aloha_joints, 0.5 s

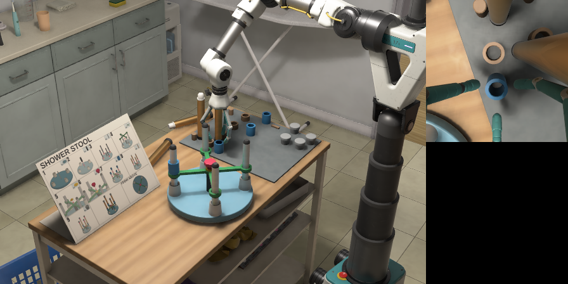R joints 20 97 -67 90 -80 43 26, 277 -599 79, 0 1 -100, -81 58 0, 60, tips 0 -36 200, 31 18 200, -32 18 200. Torso joints 541. Base. Camera 1709 920 1383, -57 -62 -54, -74 68 0
[0.346, 1.689, -1.174, 1.566, -1.404, 0.751, 0.456, 0.34, 0.000, -0.036, 0.200, 0.031, 0.018, 0.200, -0.032, 0.018, 0.200, 0.541, 0.000, 0.000, 0.000]

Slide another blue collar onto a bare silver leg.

[0.345, 1.677, -1.174, 1.557, -1.409, 0.749, 0.457, 0.34, 0.000, -0.036, 0.200, 0.031, 0.018, 0.200, -0.032, 0.018, 0.200, 0.541, 0.000, 0.000, 0.000]
